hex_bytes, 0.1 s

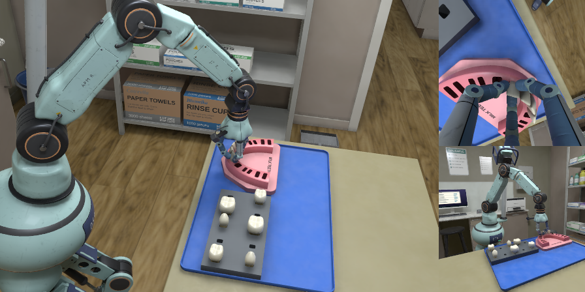R 84 841 1100, 0 100 4, -26 -4 96, 11, tips 0 -13 145, 13 7 145, -11 7 146. Base. Camera 905, 3 59 81, 100 -5 0

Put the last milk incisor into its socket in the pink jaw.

8018027CD800800800FFF80079A82687384D833780840840800800800
